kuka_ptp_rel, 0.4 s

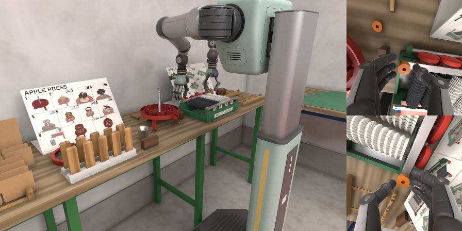R joints 86 57 -102 86 -75 -1 92, 537 -406 114, -1 0 -100, 89 45 -1, 35, tips 0 -27 145, 23 25 147, 0 26 147, -23 25 146. L joints 91 -10 -114 64 -69 11 -99, 537 -94 112, 0 0 -100, 9 -100 0, 36, tips 0 28 145, 23 -25 147, 0 -26 147, -23 -25 147. Torso joints 831. Base. Camera -423 928 499, 67 -66 -34, -70 -71 -1

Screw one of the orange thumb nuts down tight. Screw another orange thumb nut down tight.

R: PTP_REL {A1 4.86, A2 -1.21, A3 -7.80, A4 0.95, A5 3.63, A6 2.28, A7 -45.23}
R: GRIP(35.3)
L: PTP_REL {A1 -1.84, A2 1.26, A3 3.38, A4 0.63, A5 -2.55, A6 -3.61, A7 45.58}
L: GRIP(36.1)
